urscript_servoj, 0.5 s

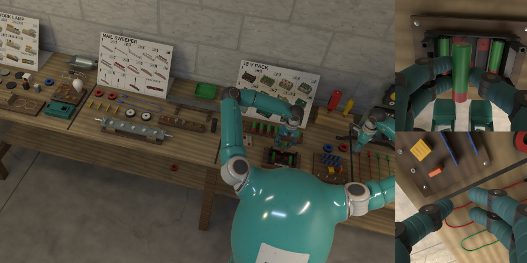R joints 100 89 -63 115 -73 96 -105, 424 -300 166, 0 0 -100, 91 -41 0, 15, tips 0 -17 145, 12 16 147, -12 16 147. L joints 123 48 -88 112 -73 78 -3, 401 29 111, 0 0 -100, 0 -100 0, 14, tips 0 15 146, 12 -16 146, -12 -15 147. Torso joints 437. Base. Camera -785 262 1485, 64 11 -76, 23 -97 6
servoj([1.7409, 1.5615, -1.0957, 2.0109, -1.2775, 1.6782, -1.8275]) # right
rq_move(224) # right
set_thumb([0.000, -0.017, 0.145]) # right
set_index([0.012, 0.016, 0.147]) # right
set_middle([-0.012, 0.016, 0.147]) # right
servoj([2.1512, 0.8412, -1.5354, 1.9467, -1.2754, 1.3595, -0.0601]) # left
rq_move(227) # left
set_thumb([0.000, 0.015, 0.146]) # left
set_index([0.012, -0.016, 0.146]) # left
set_middle([-0.012, -0.015, 0.147]) # left
set_torso([0.437])
set_base([0.000, 0.000, 0.0000])

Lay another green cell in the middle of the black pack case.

servoj([1.7407, 1.5623, -1.0954, 2.0119, -1.2775, 1.6774, -1.8276]) # right
set_index([0.012, 0.015, 0.147]) # right
set_middle([-0.012, 0.015, 0.147]) # right
servoj([2.0653, 0.7565, -1.5929, 1.9740, -1.4042, 1.2699, 0.0365]) # left
rq_move(255) # left
set_thumb([0.000, 0.008, 0.143]) # left
set_index([0.012, -0.010, 0.145]) # left
set_middle([-0.012, -0.009, 0.145]) # left
